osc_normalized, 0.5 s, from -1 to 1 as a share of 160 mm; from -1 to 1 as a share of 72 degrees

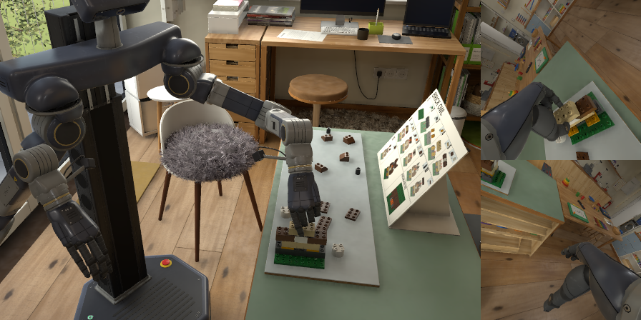R 335 -329 894, 0 0 -100, 100 1 0, 96, tips 15 -12 123, 21 106 124, 4 106 125, -13 107 122, -28 104 102. L 608 94 862, 15 11 -98, -56 83 1, 21, tips 12 -21 124, 15 -68 125, 7 -45 62, -10 -43 56, -22 -42 51. Base. Camera 1084 -692 1601, -56 65 -51, 76 65 0

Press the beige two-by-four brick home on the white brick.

[-0.002, 0.001, 0.001, 0.000, 0.000, 0.000, -1.00, 0.000, 0.000, 0.000, 0.000, 0.000, 0.000, 0.000, 0.000, 0.000, 0.000, 0.000, 0.000, 0.000, 0.000, 0.000, 0.153, -0.067, 0.123, 0.000, 0.000, 0.000, 0.49, 0.012, 0.003, 0.000, 0.000, -0.023, 0.000, 0.000, 0.002, 0.053, 0.001, 0.008, 0.036, -0.005, 0.002, 0.021, 0.000, 0.000, 0.000]
